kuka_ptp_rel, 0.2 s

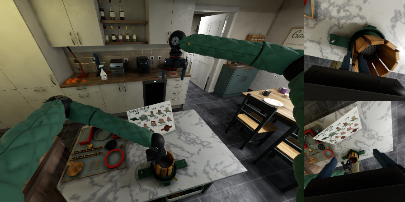R joints 108 46 -93 104 -76 97 -122, 761 -208 571, 0 0 -100, 0 -100 0, 110. L joints 83 20 -114 124 68 -72 117, 476 -68 140, 0 0 -100, 13 -99 0, 22. Torso joints 907. Base. Camera 155 -13 824, 82 -8 -56, -10 -99 0

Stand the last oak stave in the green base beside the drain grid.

L: PTP_REL {A1 0.28, A2 0.07, A3 0.23, A4 0.24, A5 0.35, A6 -0.17, A7 0.01}
L: GRIP(24.0)
